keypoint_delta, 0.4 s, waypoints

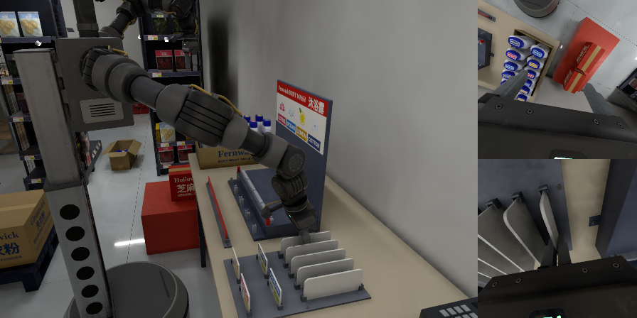R 187 564 742, 29 96 7, -23 0 97, 5. L -239 158 1601, 0 100 0, -43 0 90, 110. Base. Camera 607, -1 38 93, 100 1 0

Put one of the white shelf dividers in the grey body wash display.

R500486500499500505501500496 L500500500 B500500500
